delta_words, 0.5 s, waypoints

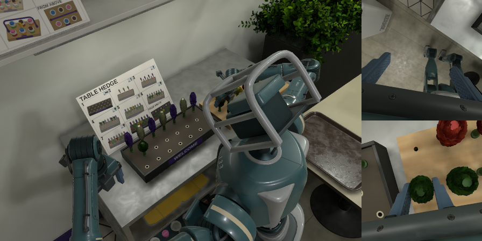R 133 963 1068, -21 94 27, 78 -1 62, 38. L -256 713 423, -1 100 0, 53 0 85, 110. Base. Camera 1897, -5 71 70, 100 6 0

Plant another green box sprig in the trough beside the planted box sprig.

R up 14 close 11 L right 0 B500500500
